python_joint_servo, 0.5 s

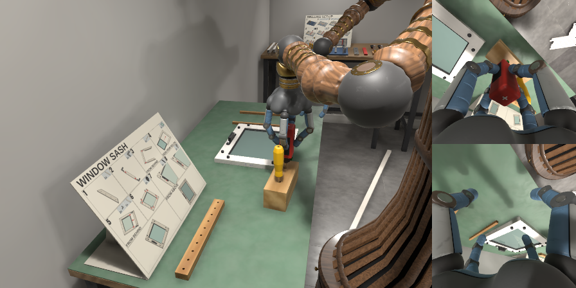R joints 89 81 -132 138 44 -54 -22, 408 -311 79, 23 20 -95, 6 97 22, 149, tips 0 -84 179, 85 0 179, 0 84 179, -84 0 179. L joints 62 73 -105 135 68 -91 65, 462 207 174, 0 0 -100, -99 17 0, 35, tips 0 27 178, 27 0 178, -1 -28 179, -28 0 178. Torso joints 466. Base. Camera 442 1147 653, 23 -86 -46, -97 -23 -6
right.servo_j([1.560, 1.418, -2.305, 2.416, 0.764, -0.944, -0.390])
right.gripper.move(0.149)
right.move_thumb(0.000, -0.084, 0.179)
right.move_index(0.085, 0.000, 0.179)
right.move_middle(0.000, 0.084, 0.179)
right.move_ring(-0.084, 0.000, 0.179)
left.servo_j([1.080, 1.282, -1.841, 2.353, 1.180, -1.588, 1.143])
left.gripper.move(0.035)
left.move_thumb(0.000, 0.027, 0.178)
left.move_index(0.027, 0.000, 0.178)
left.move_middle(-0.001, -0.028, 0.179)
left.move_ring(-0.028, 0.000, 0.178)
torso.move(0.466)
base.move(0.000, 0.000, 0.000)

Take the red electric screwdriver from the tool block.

right.servo_j([1.560, 1.418, -2.306, 2.415, 0.764, -0.943, -0.390])
right.move_middle(0.000, 0.085, 0.179)
left.servo_j([1.052, 1.356, -1.674, 2.404, 1.344, -1.659, 1.186])
left.gripper.move(0.020)
left.move_thumb(0.000, -0.001, 0.161)
left.move_index(-0.013, 0.001, 0.151)
left.move_middle(0.000, 0.012, 0.151)
left.move_ring(0.011, 0.000, 0.151)
